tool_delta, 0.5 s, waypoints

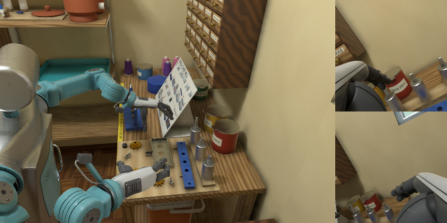R -55 469 479, -3 40 92, 100 -2 4, 96, tips 15 -12 123, 21 106 124, 4 106 125. L -24 583 830, 39 91 -11, -90 35 -27, 96, tips 15 12 123, 21 -106 124, 4 -106 125. Base. Camera 1616, 1 54 84, 100 -3 0

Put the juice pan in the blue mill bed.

R500500500 L496518537497487515500t500500500m500500500 B500500500
